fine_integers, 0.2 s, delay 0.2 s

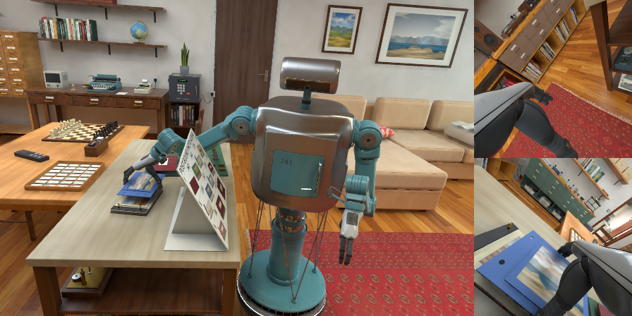R 340 -580 842, 0 -1 -100, 19 -98 1, 96, tips 15 -23 117, 21 118 116, 4 116 118. L 368 195 760, -17 0 -99, -99 0 17, 96, tips 15 12 123, 21 -106 124, 4 -106 125. Base. Camera 1286 27 1388, -91 -22 -36, -26 96 6
33964,-58015,84151,31197,2933,-83,9600,1549,-2273,11651,2067,11777,11633,408,11649,11821,36838,19459,75962,21332,-21342,-1784,9600,1514,1198,12310,2122,-10567,12424,412,-10620,12530,0,0,0

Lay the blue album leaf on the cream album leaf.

36518,-57161,84195,31222,2779,-53,9600,1529,-1740,11861,2019,11083,11934,414,11405,11892,36827,19465,75963,21327,-21340,-1771,9600,1513,1198,12310,2122,-10567,12424,412,-10620,12530,-11,23,-1
